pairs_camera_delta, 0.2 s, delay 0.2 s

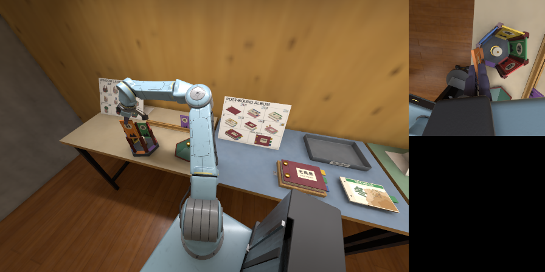R -410 -76 743, -41 66 63, -1 -69 72, 3. Camera 738, 0 -72 -69

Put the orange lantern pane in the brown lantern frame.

position x=+0 y=+10 z=+10 grip=-3
